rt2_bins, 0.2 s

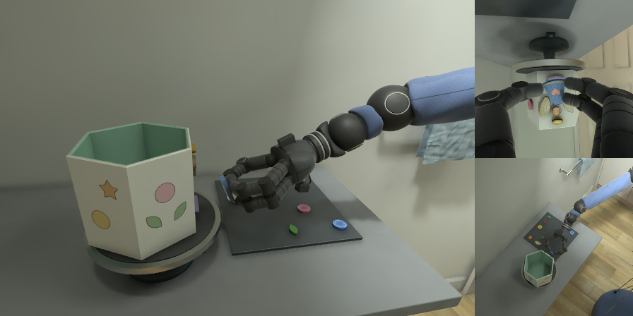R 731 -108 133, 22 91 -36, -96 28 10, 32, tips 0 -29 159, 15 26 160, -15 26 160. Camera 346 129 408, 76 -50 -42, -54 -84 2

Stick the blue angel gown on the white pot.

0 126 140 135 168 142 115 226 128 128 128 128 128 128 128 128 128
